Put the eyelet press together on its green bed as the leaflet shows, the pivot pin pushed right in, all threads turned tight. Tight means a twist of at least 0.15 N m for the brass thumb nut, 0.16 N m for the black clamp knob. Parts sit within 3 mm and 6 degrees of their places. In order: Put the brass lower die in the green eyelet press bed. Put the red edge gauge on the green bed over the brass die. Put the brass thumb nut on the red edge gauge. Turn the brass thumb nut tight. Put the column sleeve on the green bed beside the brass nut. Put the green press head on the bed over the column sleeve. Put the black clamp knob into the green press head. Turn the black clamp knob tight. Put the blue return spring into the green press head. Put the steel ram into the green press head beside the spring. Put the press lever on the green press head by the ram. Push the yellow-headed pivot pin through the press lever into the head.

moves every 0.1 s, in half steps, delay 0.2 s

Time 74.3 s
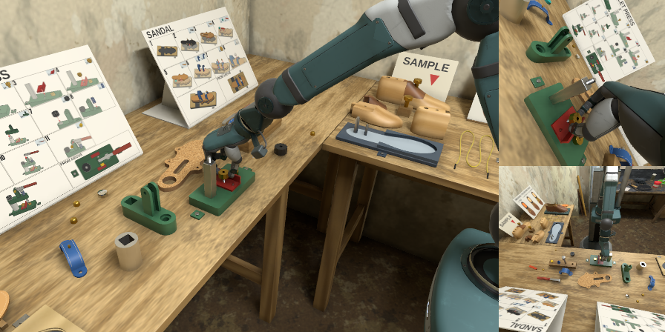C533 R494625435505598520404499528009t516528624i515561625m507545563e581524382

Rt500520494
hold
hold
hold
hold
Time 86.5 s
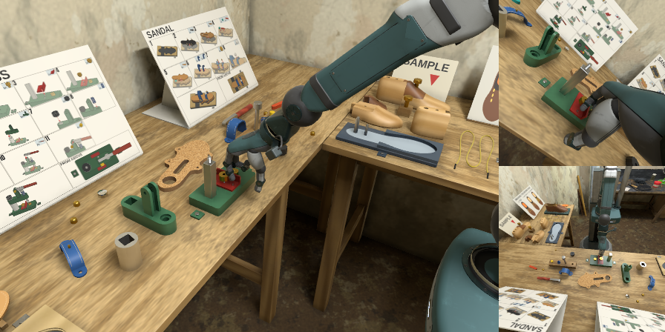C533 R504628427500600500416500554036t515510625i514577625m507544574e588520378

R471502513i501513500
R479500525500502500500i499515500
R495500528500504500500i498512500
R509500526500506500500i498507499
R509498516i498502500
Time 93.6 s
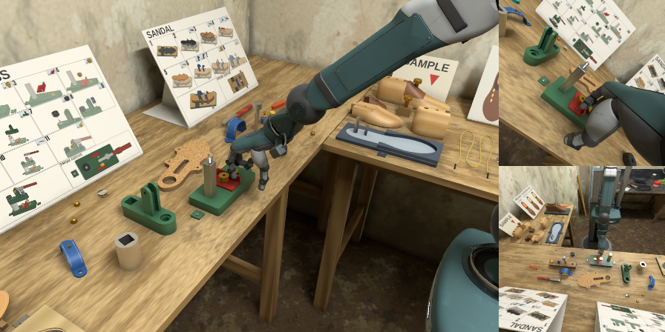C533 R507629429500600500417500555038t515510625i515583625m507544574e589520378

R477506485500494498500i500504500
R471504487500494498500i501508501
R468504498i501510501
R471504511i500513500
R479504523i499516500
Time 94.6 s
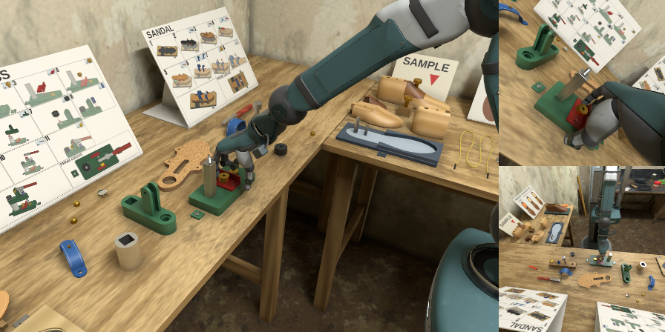C533 R500629432500600500416500554043t515510625i515592625m507544574e584522381

Ri500493501
Ri500494501
R496488504i500493500
R492472506i501493500
R516472491i501494500
R551486469i500498500
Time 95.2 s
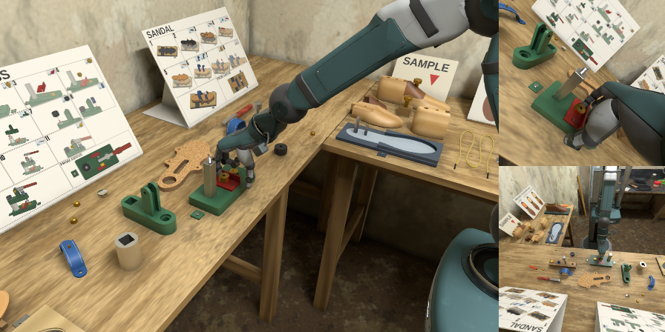C533 R499628433500600500416500555040t515510625i514586626m507544574e585522381

R551508471500502500500i500501500
R525526489i500502500
R498528502i500502500
R486516503500498500500
R482506493500496500500
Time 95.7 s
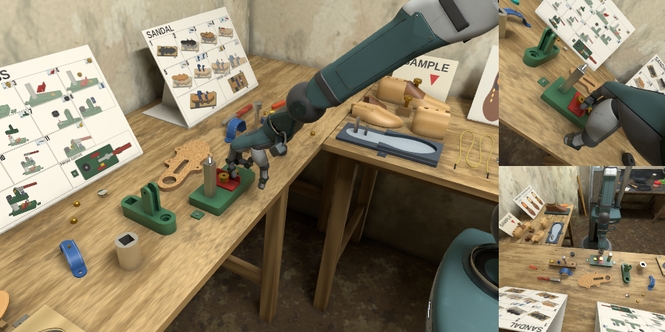C533 R507628428500600500417500555038t515510625i515583626m507544574e589520378

R477504485i501504500
R471504487500494498500i501507500
R468504498i501510500
R471504511i500513500
R479504523500502500500i499516500
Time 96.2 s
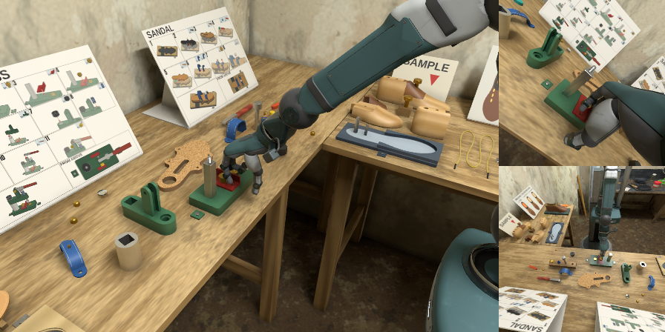C533 R502629427500600500415500552034t515510625i516575625m507544574e586521379

R493502528498506500500i498514499
R507500528498506500500i498509499
R511500519500504500500i498503499
Ri499497500
Ri500493501
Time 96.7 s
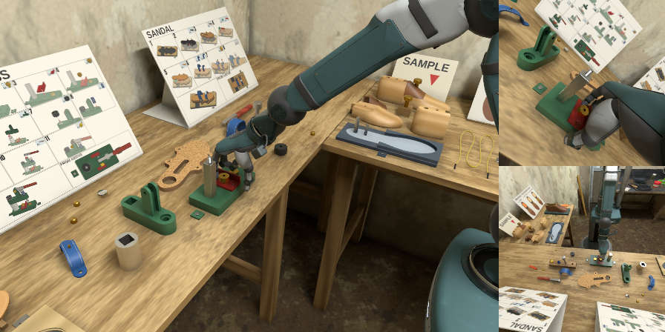C533 R500630432500600500416500555043t515510625i515592625m507544574e584522381

Ri500493501
R500498500i500494501
R494486504i500493500
R492470506i501493500
R518470491i501494500
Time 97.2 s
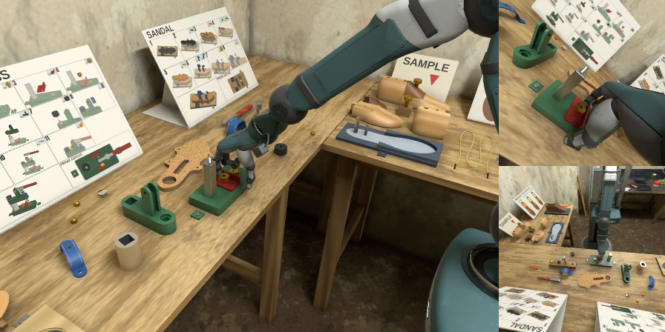C533 R500629432500600500416500555041t515510625i514588625m507544574e584522381

R551486469i500499500
R549508472i500501500
R523528489500502500500i500502500
R498528502i500502500
R486516501500498500500
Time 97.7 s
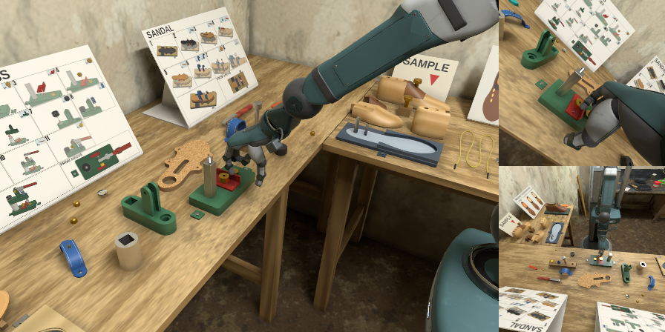C533 R507626428500600500417500555038t515510625i515583625m507544574e590519378

R482504493500496500500
R479504485500494498500
R473504489i501507500
R468504498500496500500i501510500
R471504511i500513500
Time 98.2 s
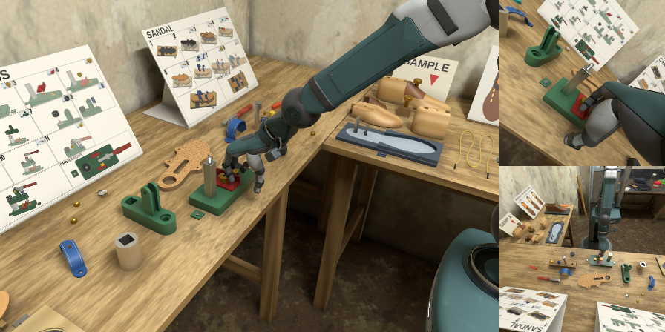C533 R504629427500600500415500553035t515510625i515577625m507544574e587521379

R477504523500502500500i499516500
R493502528498506500500i498515500
R506502532498506500500i497517500
R509502530500506498500i497515499
Ri497505499
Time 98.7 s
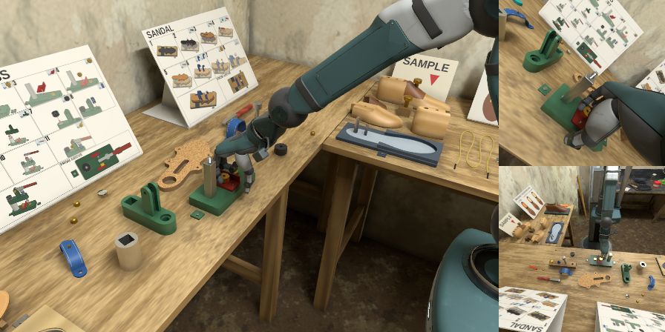C533 R499629429500600500415500553039t515510625i519585626m507544574e584522381

Ri499495500
R500500500500500500500i499491501
Ri500491501
R496486504
R490470508i501495500
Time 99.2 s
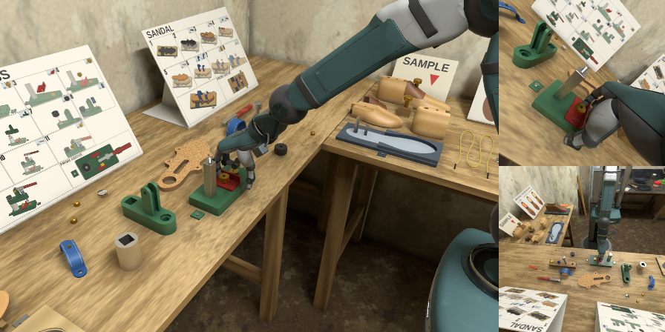C533 R500630432500600500417500555042t515510625i514589625m507544574e584522382

R514470493i501495500
R549486470i500498500
R551506471
R527526489500502500500i500501500
R500528500
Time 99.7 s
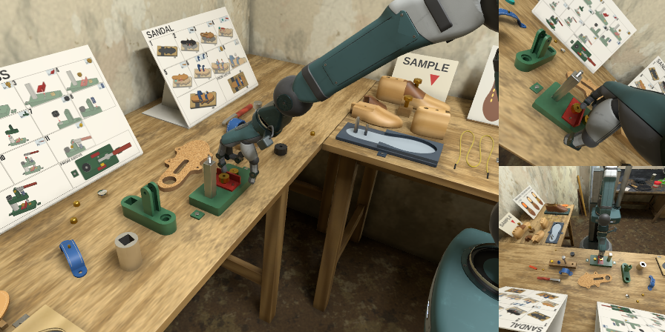C533 R505625429500600500417500555039t515510625i515583626m507544574e590519377

R488516501500498500500
R482506495500496500500
R479504487500496500500
R473504487500494500500i501507500
R466502494i501510500
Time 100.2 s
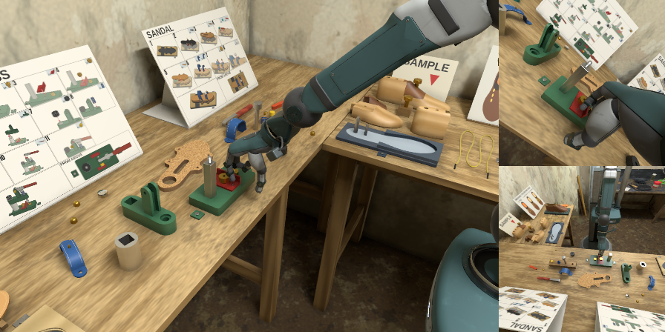C533 R505629428500600500416500555036t515510625i514578625m507544574e588520379

R468502508i501513500
R475502521i500516500
R487502529500504500500i499521500
R500502532498506500500i498524499
R507500530500506500500i496526499
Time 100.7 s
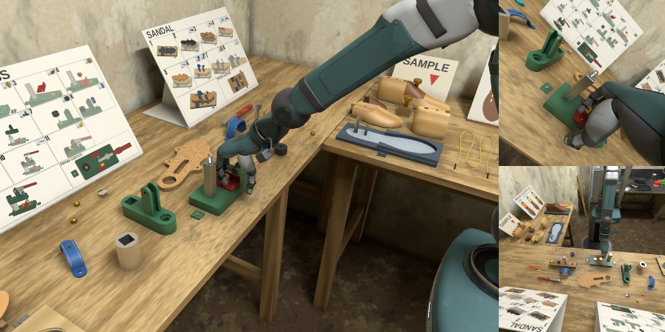C533 R499630428500600500415500552033t515510625i519572625m507544574e584522380

R507500530i494528498
Ri492529497
Ri490531496
Ri489531496
Ri487531495
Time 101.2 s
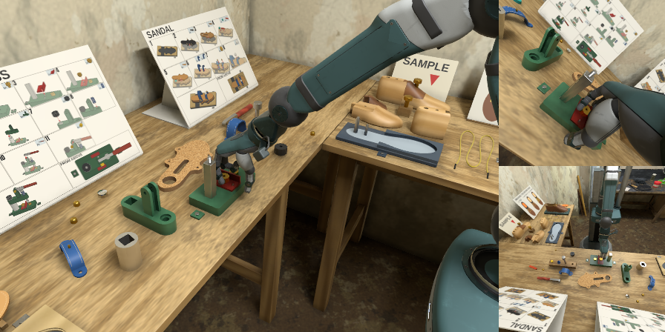C533 R499630429501600500415500553035t515510625i521575625m507544574e584522380

R507500518i487524494
R509498474498498500500i500490502
R506488456500494500500i504480504
R503474472i504479504
R512472495i503483502
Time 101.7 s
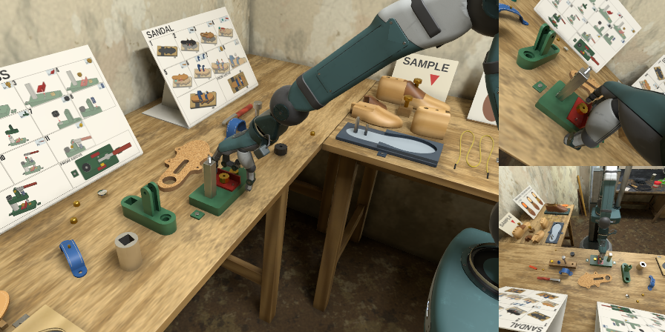C533 R500629428500600500415500553048t515510625i511601623m507544574e586521379

R533482514500506500500
R539502522500508500500i501498500
R527522515500506500500
R506528508
R492520504i500501500
